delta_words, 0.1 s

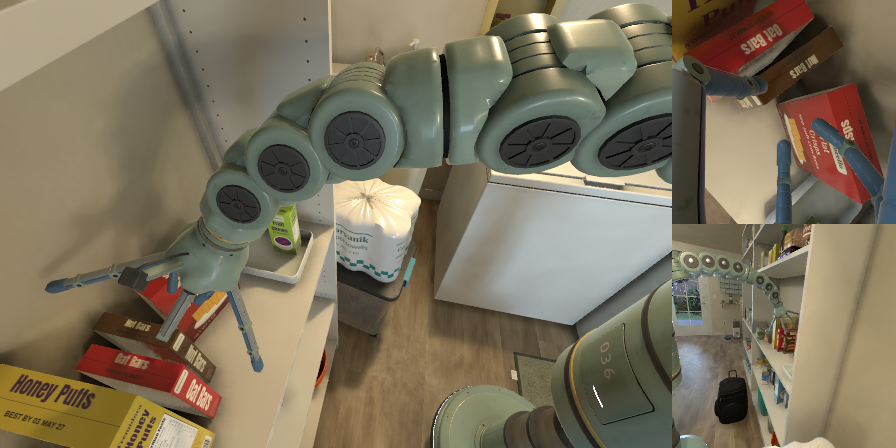R -243 451 213, -56 82 -7, 11 16 98, 57, tips 0 -35 191, 138 -45 166, 20 28 192, -21 28 191, -138 -45 166. Camera 676, -1 77 64, 100 1 0

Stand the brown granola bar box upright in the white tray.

R left 15 down 4 near 21 tipnear 1 tipleft 1 open 1t500499500i500500500m500500500r500500500l500500500
